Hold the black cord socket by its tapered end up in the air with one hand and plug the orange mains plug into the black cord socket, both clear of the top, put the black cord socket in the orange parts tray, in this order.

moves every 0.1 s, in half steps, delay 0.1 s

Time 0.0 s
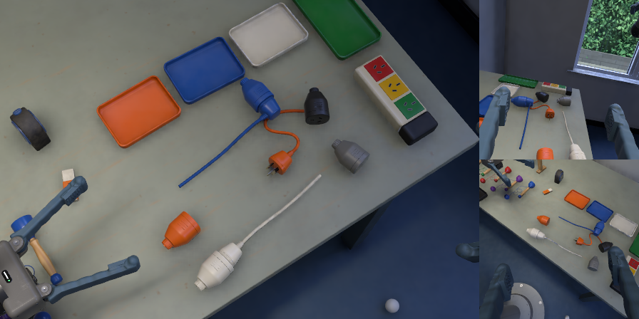C568 R569671312438573528522483596124e668673328 L462718317581507558559498419124e441735204

hold
R499504502
R496508505501498498500
R487526517500492496500
R478546530498486493500
R468570546498480489500
R462588556499476487500
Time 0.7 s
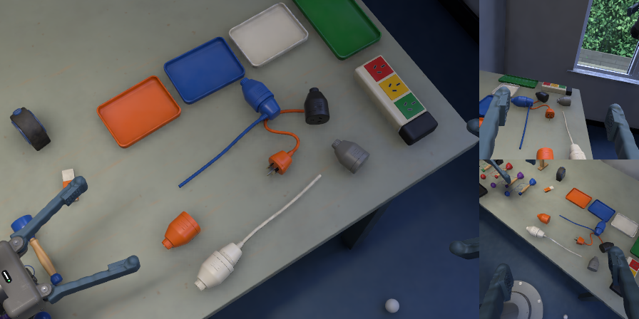C568 R568675314438574525519482597124e668676328 L462718317581507559559498419124e441735204

R457598563499474485500
R455602567499474485500
R455602567499472485500
R454604566501472485500e472548506
R455604568501472485500e465542508
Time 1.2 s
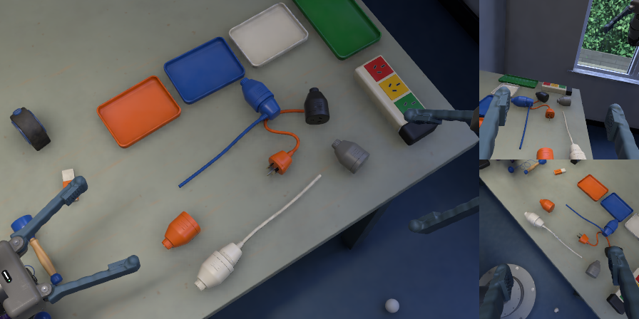C568 R559694327443581513498483599124e665687329 L462718317581507559559498419124e441735204

R455604568501472485460e460536510
R455602568499472485460e455526513
R455602567499472485460e448522514
R455602567499474485500
R455602568501474485460
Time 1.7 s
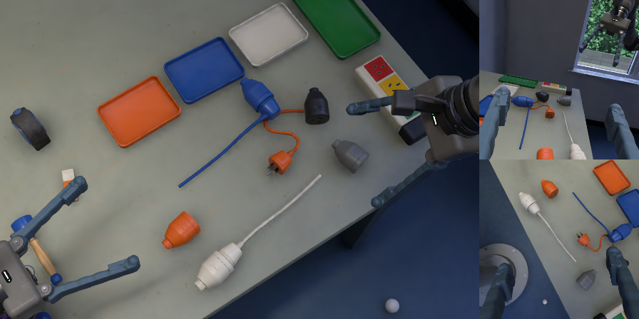C568 R549716341451587501476486596111e656694331 L462718317581507559559498419124e441735204

R455602568501474485471
R455602568502472484500
R455602568502472484500
R455600568502472484500
R457602563502472484500
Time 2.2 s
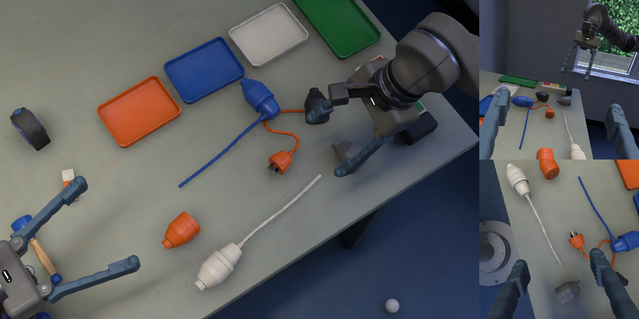C568 R540738355462592491455490589071e641696334 L462718317581507558559498419124e440735204

R458602555502472484500
R463596542501472485500
R469588531501474485500
R478568519502478488500
R486546510501486492500
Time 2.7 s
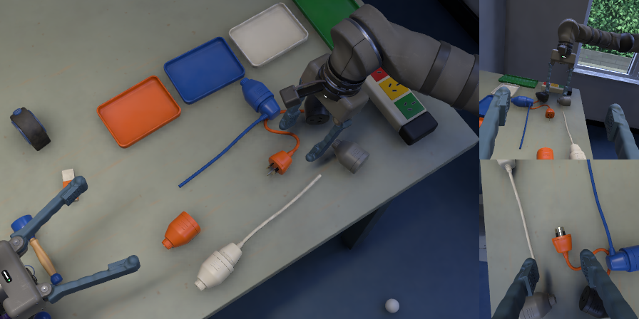C568 R532759365476596484437497578056e620697334 L462718317581507558559498419124e440735204

R492524505501492496500
hold
hold
hold
hold
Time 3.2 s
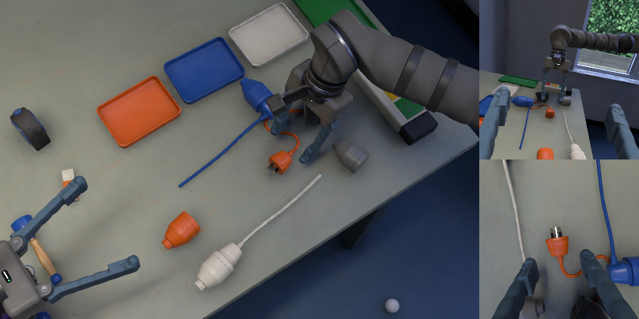C568 R530765366480596483432499573056e613697333 L462718317581507558559498419124e440735204

R500504500
R499512497e497514497
R496528494
R493544491
R489554489
R489556489
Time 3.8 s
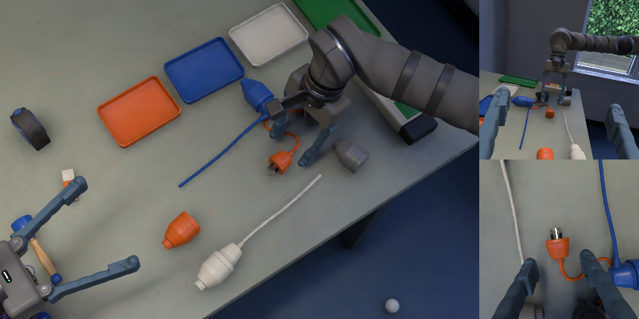C568 R529769366480597483432499573056e612700333 L462718317581507559559498419124e441735204

R488548491
R492540493
R495526496
R497516497
hold
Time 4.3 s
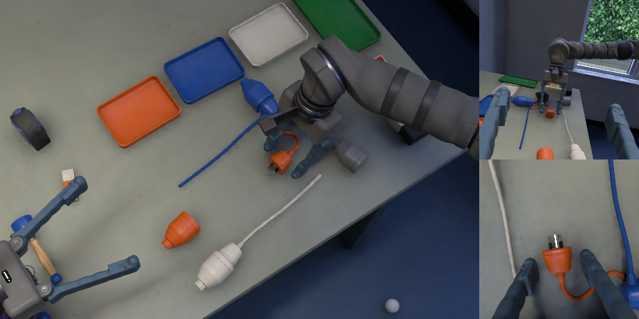C568 R527778364480597483432499573056e610705331 L462718317581507559559498419124e441735204

hold
hold
R500500500500500500460
R500500500500500500460
R500500500500500500460
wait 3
R500500500500500500460
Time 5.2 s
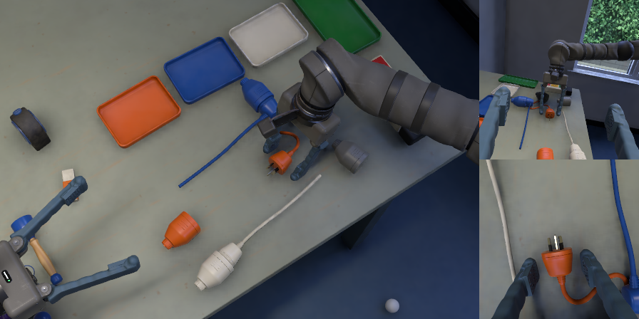C568 R527779364480597483432499573055e610706330 L462718317581507559559498419124e441735204

R500500500500500500464
hold
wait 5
R501498496
R503496493
R507484481
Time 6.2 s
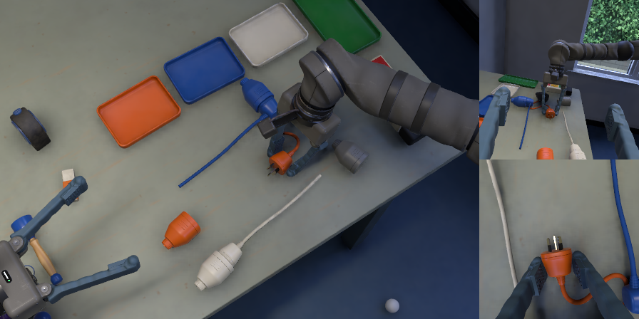C568 R527779363480597483432499573035e610706330 L462718317581507559559498419124e441735204

R511470470
R513444466 L502500501
R512422468498502499500 L505502504497498501500
R514412475495508502500e538472512 L516506515492494503500
R515416482490516505500 L531512527487490506500
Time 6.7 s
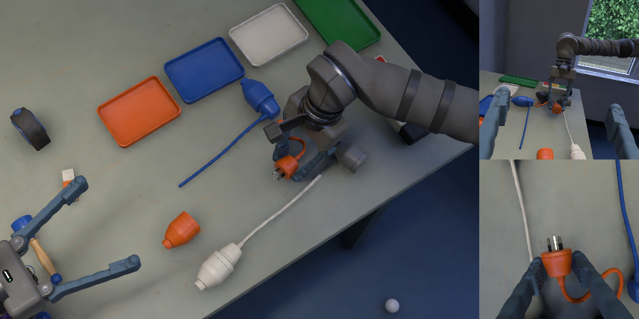C568 R529769358480597484433499574035e617703332 L462718317580507559559498419124e441735204

R521434484483526511500 L550518543481486510500
R524450488480532514500 L562524556476482512500
R527462487477538515500 L570526563471480515500
R527468487477540515500 L573526566471478515500
R527468487477540517500 L573526566471476515500e474474541
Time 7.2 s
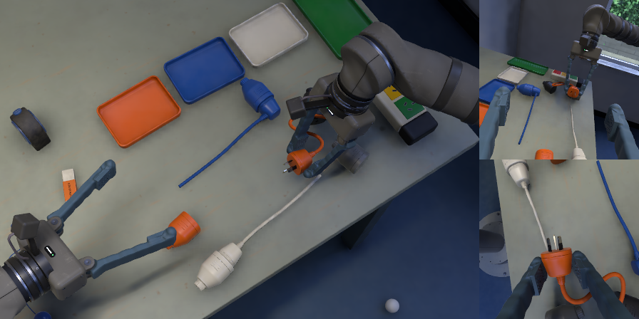C568 R534757355469592478449504586034e628702333 L474723327573523565568490427124e439734206

R528468487477540517500 L574526564471476515500e473472554
R528468489477540517500 L574526564471476515500e473470571
R528468489477540517500 L574528564470476516500e477474588
R528468489477540517500 L574528564470476516500
R528468489477540517500 L572528564468476516500
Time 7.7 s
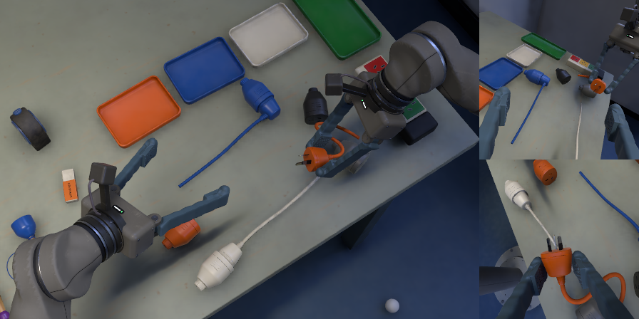C568 R539750352451584475475515596034e642710330 L489729341558545568580484442124e434728218

R528468489477540515500 L571526566469474514500
R528468489477540515500 L571526566470474516500
R528468489477540517500 L573526566470476516500
R529468492477540517500 L572526564470476516500
R527466491477540517500 L572524564470476516500
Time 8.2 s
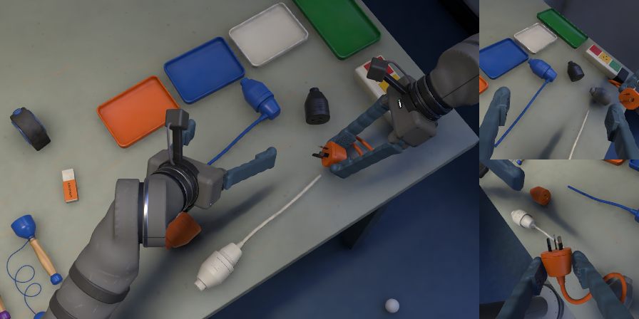C568 R545743350435573479502529596034e655718323 L505735355541565564590482461124e437727246

R529466492477540517500 L575524563470476516460
R528468489477540517500e544542451 L575524563470478516460e562442641
R529468492477540517500e543542450 L575526563468478516460e561422637
R529468492477540515500e541540449 L573524562470478516500e566408630
R529468492477540515500 L573524562469476514460e578404622
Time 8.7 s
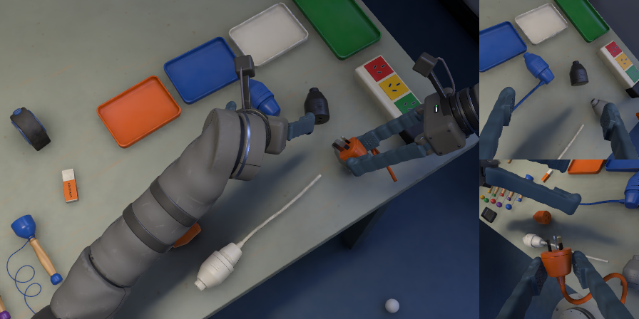C568 R551736348422562488524546585034e665726314 L520740368523582553597486480100e449719276

R530468490477540517500 L573524562471476515472e591404614
R530468490477540517500 L571524561471476515500e605404606
R529468492479540516500 L571526561471478515500e618408594
R528470494479538516500 L568528558473480515500e629416583
R522474493482530513500 L557542554478482513500e621436563
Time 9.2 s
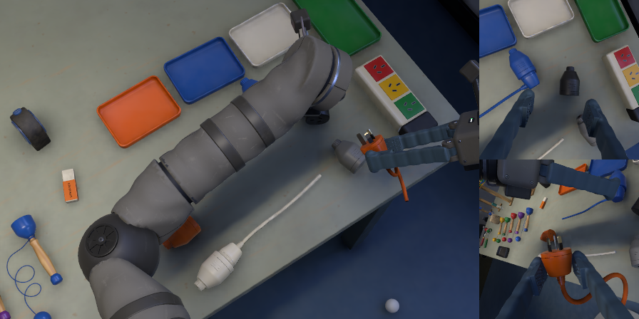C568 R557729346415552503541563566034e673733303 L536746381506593535600494499059e469699300

R519480496486524510500 L542556548484486509500e608468543
R510488497 L524570539490492505500
R505494498497508503500 L512574530
L504562519
L500544511
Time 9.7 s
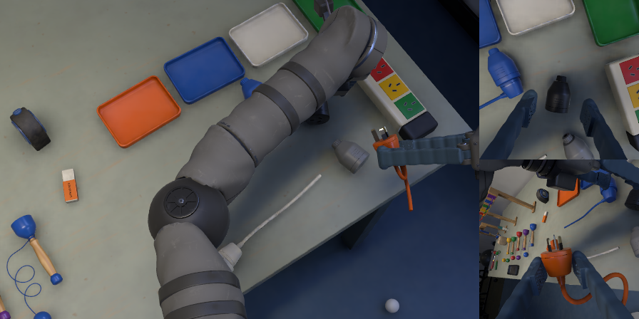C568 R560726346413548511546570555034e677736297 L543758390498597525600500507058e490693309

L500522504
hold
hold
hold
L498502499501500496500
L496502499501500492500
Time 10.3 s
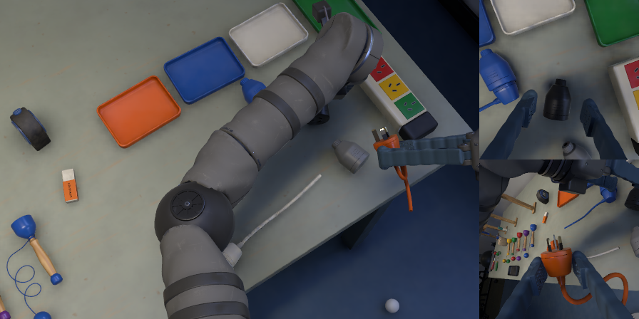C568 R560726346413548512546570555034e677736297 L543762391498597525600500507058e492696309

L493506497501500479500
L489508496501500468500
L485516499503498465500
L489526502502500467500
L501544509503500475500
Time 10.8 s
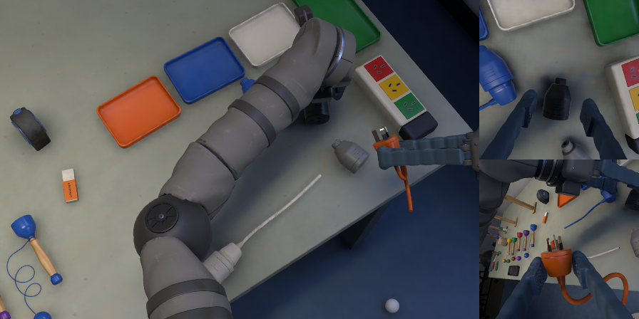C568 R560726346413548511546570555034e677736297 L541763391512596526599485507058e484701306

L510558514501500485500
L513562516
L513554516
L509538510
L506524507
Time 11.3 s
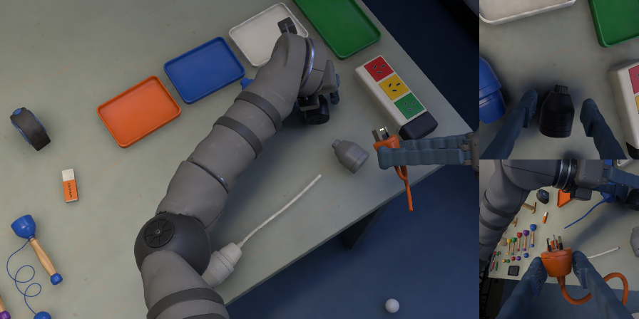C568 R560726346413548512546570555034e677736297 L542774393523594527596474507058e485709304

hold
hold
hold
L500500500500500500460
L500500500500500500460
L500500500500500500460
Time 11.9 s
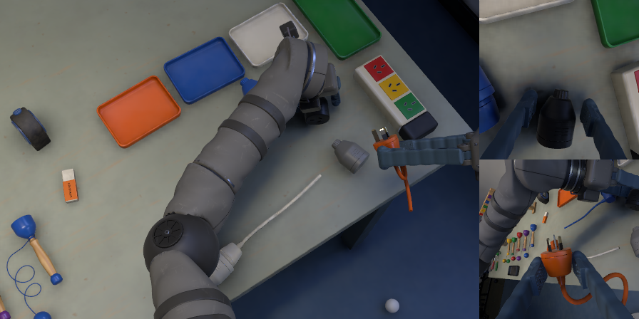C568 R560726346413548511546570555034e677736297 L543777394523593527596474507058e487710304

hold
L500500500500500500460
L500500500500500500490
L500500500500500500490
L500500500500500500490
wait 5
L500496500
L500488500
L500470500
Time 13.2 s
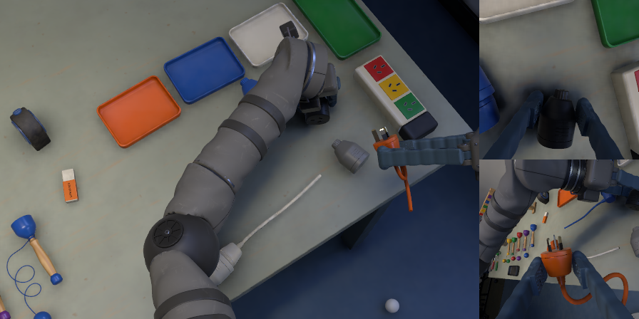C568 R560726346413548511546570555034e677736297 L543777394523593527596474507043e487710304

L498448499
R496500500 L496420499501500498500
R492500499 L494398493504498495500
R482500497 L485380488508496490500
R472500494 L478374479512496485500e419476476
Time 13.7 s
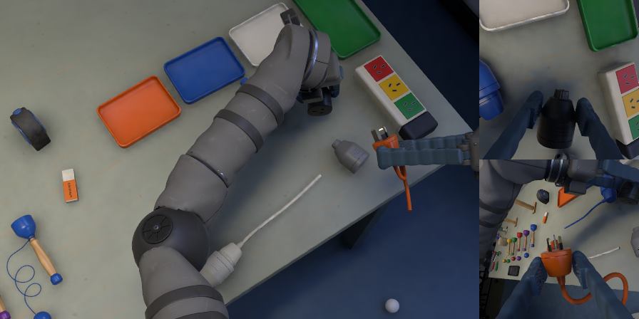C568 R560726346413548511546570555034e676737297 L543765394523593529596474507043e483705304

R462500492 L468372471516494480500
R456498492 L463372467520492476500
R454500491 L460374465523492474500
R452500490 L458374465523492474500
R450500490 L458380463523492474500
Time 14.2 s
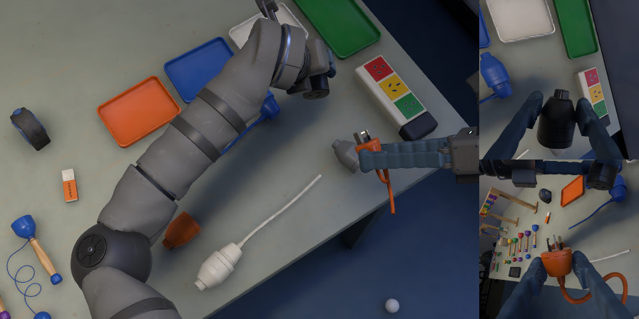C568 R552726344413548511546570555034e671738300 L537738388534585541591460508043e464701297

R450500490 L457388462525490473500
R447500488 L452412458526490471500
R442498489 L449434455529490468500
R437500487 L445456453530488466500
R436500488 L446468452532488465500
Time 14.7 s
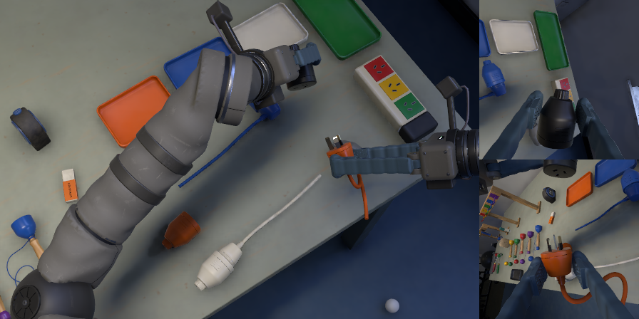C568 R542726342413548511546570555034e662740304 L527717380545568558581442505043e448704283

R438498494 L450478451529488468500
R444494502 L458484452528490472500
R453490512 L473492458519494479500
R464486523 L488498465513496488500
R476488523 L498502478
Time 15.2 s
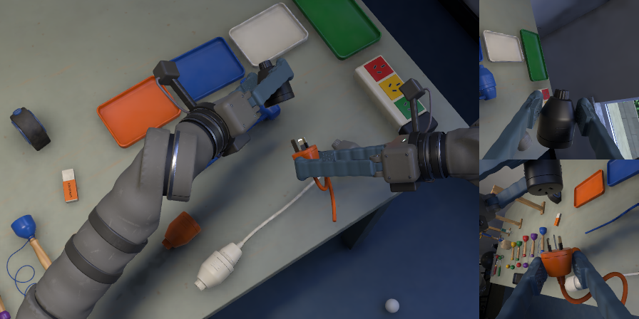C568 R529725341413548511546570555034e651740309 L517712370551544574567426497043e438717261

R487492517 L502504488
R495496509 L502504494
L501502498
hold
hold
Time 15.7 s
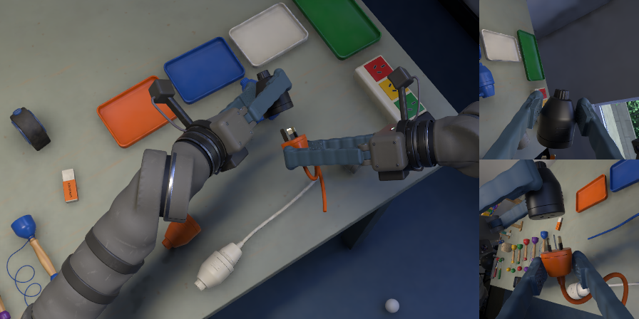C568 R526724344413548511546570555034e648738311 L517713367552540575565424496043e437719257

R499498504
R495496507
R491490514497500501500
R485488516
R487488517
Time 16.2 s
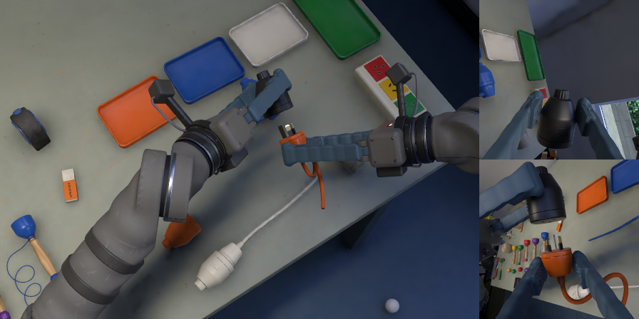C568 R525723346413548511545570555034e647738312 L517713367552540575565424496043e437719257

R490490515
R495494509500502500500
hold
hold
hold
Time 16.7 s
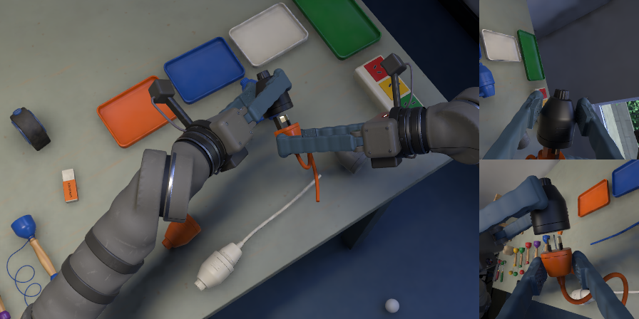C568 R523721348413548511546571554034e644736314 L517713367552540575565424496043e437719257

R499500502
R496498505
R495496509497500501500
R493494512
R494492515500500500500 L501502498
R494490517 L503504497498500499500
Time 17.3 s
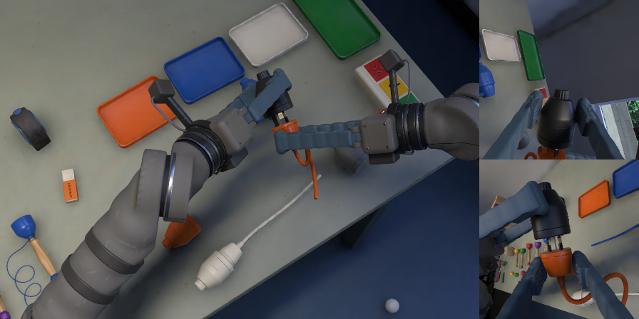C568 R522721349413547511545572553034e643736314 L517713367552540575565424496043e437719257

R492488521502502501500 L505506493496502499500
R493486523504502501500 L509510488
R492482527505504504500 L513514483496504499500
R493480529 L513516482494504498500
R492480531 L517520479
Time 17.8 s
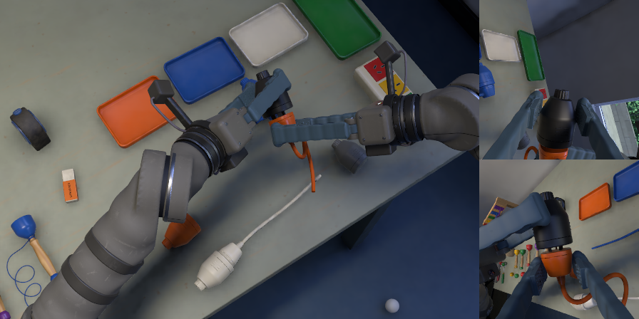C568 R521720351413548511545571553034e642734316 L517713367552540576565424496043e437719256

R494478532 L517522477492506499500
R495480530507504505500
L517520479
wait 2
R498484523 L516518480494506500500
R497486518506504502500 L513514483494504500500
R499492513504502501500 L509510488496504500500
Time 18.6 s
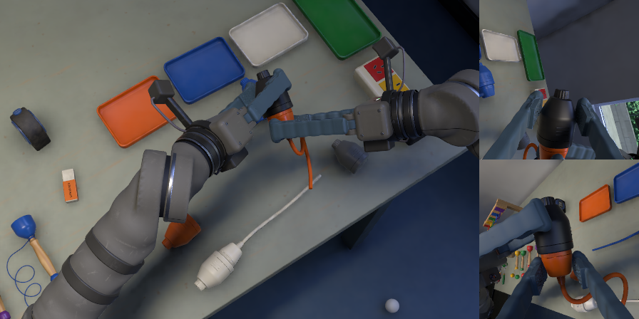C568 R521719353413548511545572553034e641734317 L517713367552540576565424496043e437720256

R500496504 L502504494498502499500
R501500503502500501500 L501500498
R501502498 L498498499500500500500
L497498501
R501502498500500500500
hold
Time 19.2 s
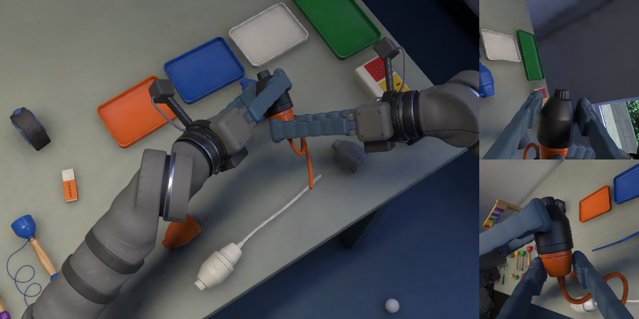C568 R521719353413547511545571553034e641734316 L517713367552540575565424496043e437720257

hold
R501502498500500500528
hold
hold
hold
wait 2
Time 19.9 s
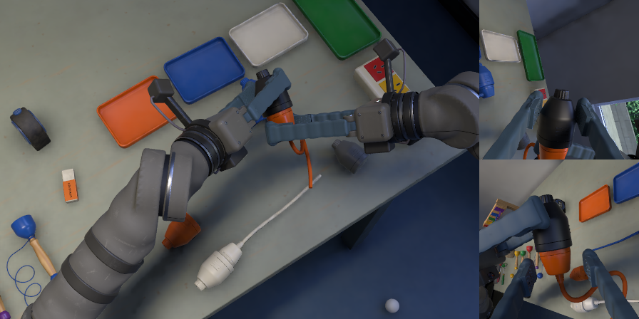C568 R521720352413547511545571553063e641734316 L517712367552540575565424496043e437720257

R502498501
R504496500
R513492499e505502498
R534482496
R553472495 L497500501501502503500
R567466493 L490504505501504509500
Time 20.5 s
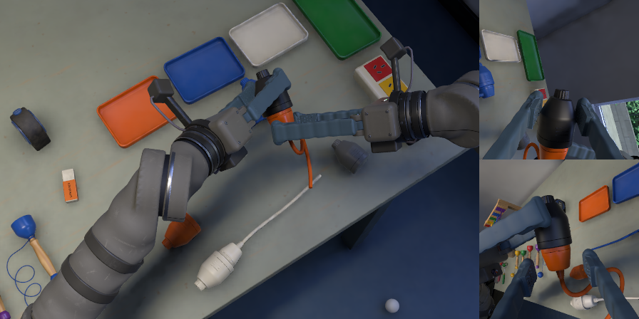C568 R524718352413547511545571553063e643734316 L517712367552540575565424496043e437720257

R569468492 L481508510502508518500
R564476494 L471512515505514527500
R560484495 L463516518505518536500
R553488496 L458520520506520541500
R549490495 L455522522505522543500
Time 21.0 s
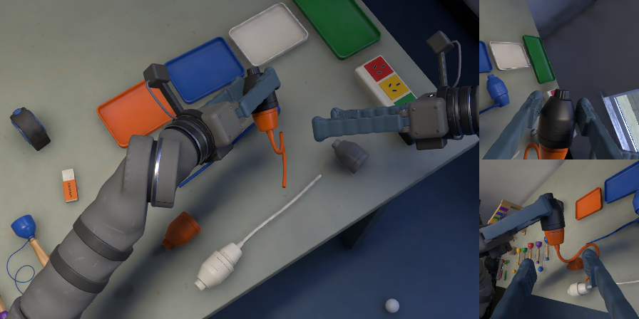C568 R538712351413547511546571553063e654732315 L512715370551547572576436488043e435715258

R549492495 L455522522505522543500
R550492498 L455520522507522543500
R551492496 L454520521507522543500
R548492497 L454522521507522543500
R544492496 L454524521505522543500
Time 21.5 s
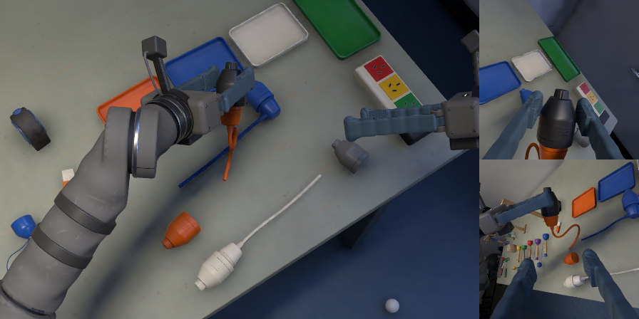C568 R548710350413547511546571553063e663730312 L502719374545559567589463472043e433707261

R537492497e524498488 L453528523507522543500
R527496497 L453534523507522543500
R515498499 L453542523507520543500
L455546523507520543500
L455550523507520543500
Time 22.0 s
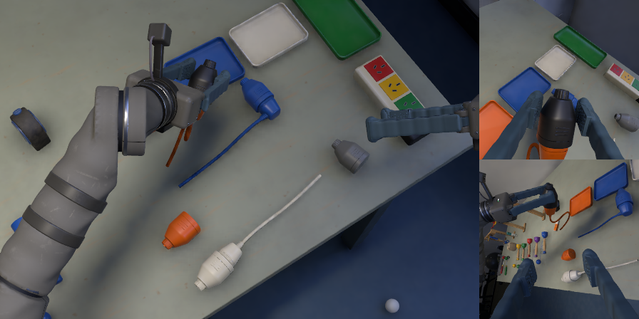C568 R554709350413547511545571553063e668730309 L493726379536568564590493456043e433701264

L453550523507522543500
L453550523507522543500
L453550523507522543500
L453550523507522543500
L453550523507522543500
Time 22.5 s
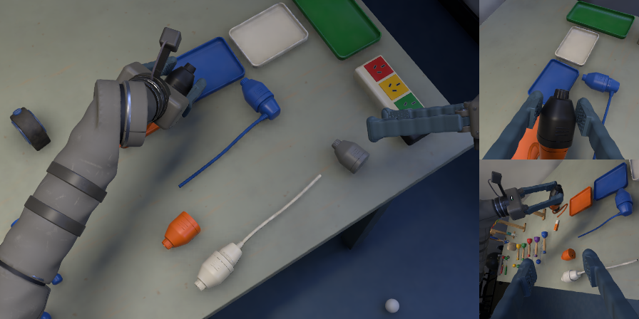C568 R555709350413548511546571553063e668730309 L483737384524574563579523443043e434699267

L453550523507520543500
L452548525507520543500
L453550523507520543500
L453550523506522541500
L455552522506522541500
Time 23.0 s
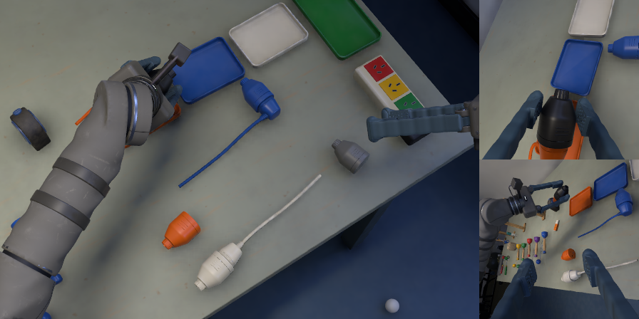C568 R555709350413548511546571553063e668730309 L473748389510576564558548434043e435699269

L458554520507520539500
L463560518506516534500
L473564513505512526500
L482562508503508516500
L492550503501504509500
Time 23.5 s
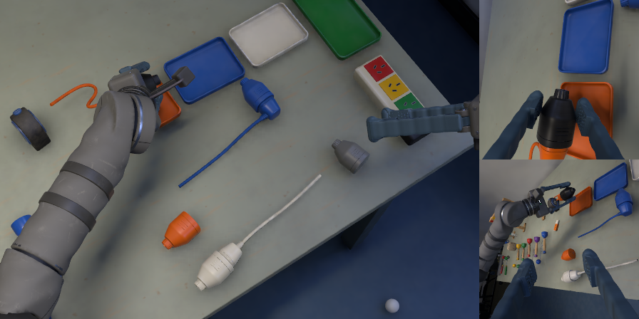C568 R555709350413548511546571553063e668730309 L465760393500575566536562430043e437702271

L496534500
L497514501501500503500
hold
hold
L500500500
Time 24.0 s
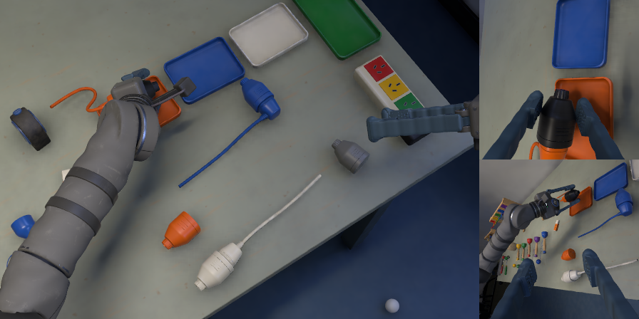C568 R555709350413547511545571553063e668730309 L464766393498575566533563430043e439705271

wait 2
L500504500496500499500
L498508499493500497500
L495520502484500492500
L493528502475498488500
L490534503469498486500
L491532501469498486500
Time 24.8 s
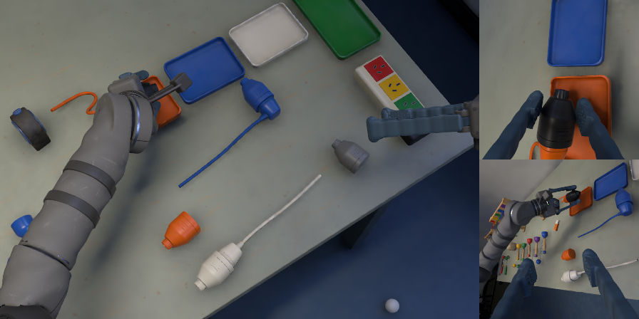C568 R555709350413548511546571553063e668730309 L464769393501580560536556425043e440704274

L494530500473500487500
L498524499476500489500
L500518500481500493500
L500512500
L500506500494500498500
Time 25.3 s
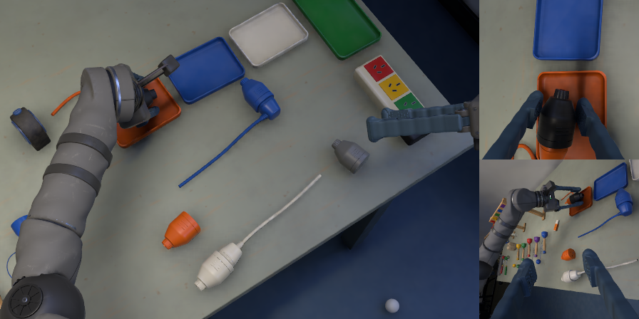C568 R555709350413548511546571553063e668730309 L463775393509589544540537416043e447703283

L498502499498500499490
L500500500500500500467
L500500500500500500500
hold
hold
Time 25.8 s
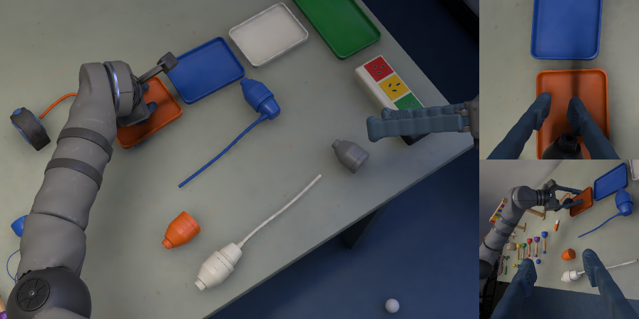C568 R555709350413547511545571553063e668730309 L463775393509590542540535416010e448703284

L500500500
hold
L502500501500500500540
L506498502500500500540
L510492502499500502540
L516482502495500502540
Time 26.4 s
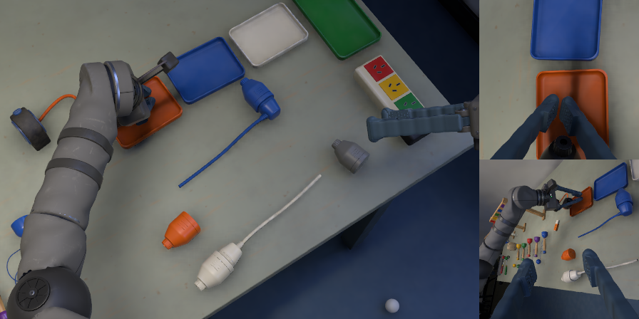C568 R555709350413547511545571553063e668730309 L463775394509590542540535416013e448703284

L519468496489500507536
L513450488481500510500
L499440474477500515500
L477446464475500516500
L457462456475500516500
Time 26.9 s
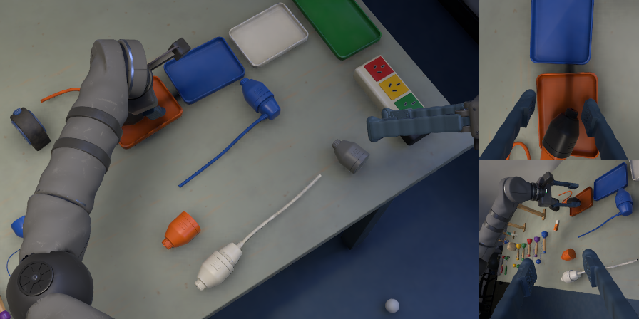C568 R555709350413548511545571553063e668730309 L465767391504594533538529412062e450696288

L441476452475500514500
L439486453478500513500
L451492464484500509500
L468496477489500507500
hold
